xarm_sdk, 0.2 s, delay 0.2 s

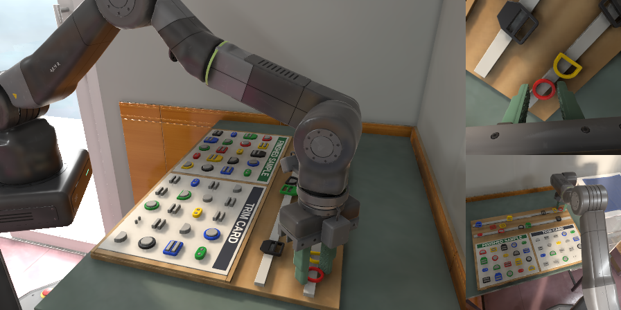R 613 -436 30, 0 0 -100, 95 33 0, 36. Camera 430 -854 439, 13 89 -43, 99 -15 -2
arm.set_servo_cartesian([613.2, -435.9, 30.3, -179.9, -0.3, 109.0])
arm.set_gripper_position(279)

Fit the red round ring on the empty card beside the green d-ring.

arm.set_servo_cartesian([612.8, -434.7, 39.5, -179.8, -0.1, 109.2])
arm.set_gripper_position(169)
